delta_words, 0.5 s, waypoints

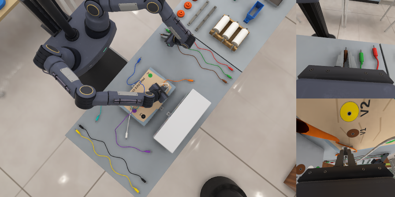R 101 1205 248, 50 76 42, -65 0 76, 11. L 96 1255 621, -60 64 48, 62 -1 78, 11. Base. Camera 2131, -1 99 15, 100 1 0

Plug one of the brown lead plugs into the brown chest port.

R up 1 tipaway 0 open 11 L left 20 up 48 near 46 tipnear 6 ccw 1 tipright 8 close 11 B500500500
